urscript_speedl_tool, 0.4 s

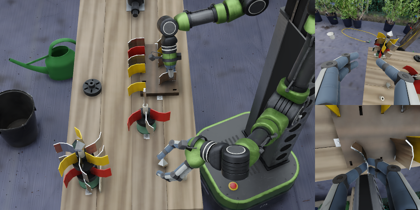R 48 1466 1179, 7 99 11, -4 -11 99, 0, tips 0 -8 145, 12 7 146, -12 6 147. L 8 1170 596, -83 56 -6, -7 0 100, 40, tips 0 29 145, 12 -28 147, -12 -28 147. Base. Camera 1543, 0 82 57, 100 1 0

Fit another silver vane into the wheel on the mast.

speedl(in_tool([0.010, -0.011, -0.098, 0.00, -0.02, 0.11]), a=5) # right
rq_move(255) # right
set_thumb([0.000, 0.014, -0.011]) # right
set_index([0.000, -0.014, -0.010]) # right
set_middle([0.000, -0.016, -0.009]) # right
speedl(in_tool([0.000, 0.000, 0.000, 0.00, 0.00, 0.00]), a=5) # left
rq_move(175) # left
set_thumb([0.000, 0.000, 0.000]) # left
set_index([0.000, 0.000, 0.000]) # left
set_middle([0.000, 0.000, 0.000]) # left
set_base([0.000, 0.000, 0.000])
